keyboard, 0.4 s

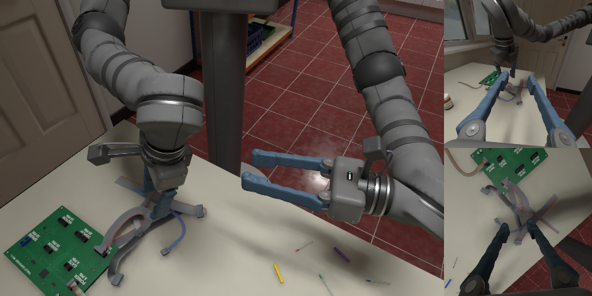R -134 478 337, -26 96 10, -41 -21 89, 42. L 52 378 323, -94 7 33, 33 12 94, 44. Camera 593, -1 71 70, 100 1 0

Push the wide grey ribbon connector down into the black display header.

R> d51 f49 w26 k10 e11 j9 L> d67 r1 s14 k1 q3 l2
